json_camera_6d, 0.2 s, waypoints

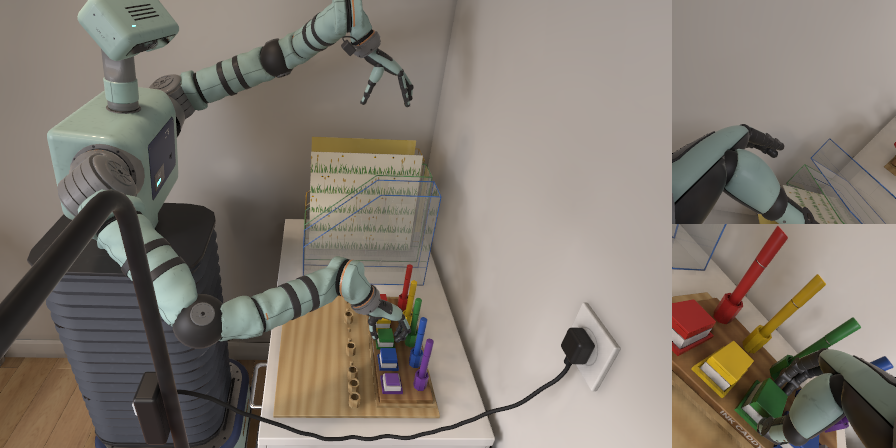R 113 249 1003, -1 85 53, 100 0 1, 35, tips 13 15 104, 21 62 105, 6 63 105. L 113 -278 1017, -5 84 54, -100 -3 -5, 81, tips 13 10 103, 18 -89 104, 3 -90 105. Camera 799, 5 -84 -54
{"right": {"position": [0.113, 0.249, 1.003], "rotation": [-0.006, -0.532, 0.846, 1.000, 0.002, 0.009], "gripper": 0.035, "thumb": [0.013, 0.015, 0.104], "index": [0.021, 0.062, 0.105], "middle": [0.006, 0.063, 0.105]}, "left": {"position": [0.113, -0.278, 1.017], "rotation": [0.030, 0.543, -0.839, -0.998, -0.025, -0.052], "gripper": 0.081, "thumb": [0.013, 0.010, 0.103], "index": [0.018, -0.089, 0.104], "middle": [0.003, -0.090, 0.105]}}

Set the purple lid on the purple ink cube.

{"right": {"position": [0.113, 0.249, 1.003], "rotation": [-0.007, -0.532, 0.846, 1.000, 0.002, 0.009], "gripper": 0.037, "thumb": [0.013, 0.014, 0.104], "index": [0.020, 0.063, 0.105], "middle": [0.006, 0.063, 0.105]}, "left": {"position": [0.112, -0.278, 1.016], "rotation": [0.030, 0.543, -0.839, -0.998, -0.025, -0.051], "gripper": 0.081, "thumb": [0.013, 0.010, 0.103], "index": [0.018, -0.089, 0.104], "middle": [0.003, -0.090, 0.105]}}
